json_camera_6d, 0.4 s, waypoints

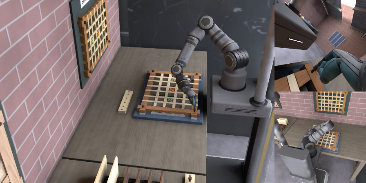R 305 81 1748, 22 94 26, 30 19 -94, 0, tips 18 37 68, 14 46 106, 5 37 63. Base. Camera 1072, -2 -84 -54
{"arm": {"position": [0.305, 0.081, 1.748], "rotation": [0.928, -0.287, 0.237, 0.297, 0.187, -0.936], "gripper": 0.000, "thumb": [0.018, 0.037, 0.068], "index": [0.014, 0.046, 0.106], "middle": [0.005, 0.037, 0.063]}, "base": [0.000, 0.000, 0.000]}

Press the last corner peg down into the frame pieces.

{"arm": {"position": [0.305, 0.093, 1.757], "rotation": [0.930, -0.283, 0.235, 0.297, 0.201, -0.933], "gripper": 0.000, "thumb": [0.018, 0.037, 0.068], "index": [0.016, 0.033, 0.102], "middle": [0.005, 0.037, 0.063]}, "base": [0.000, 0.000, 0.000]}
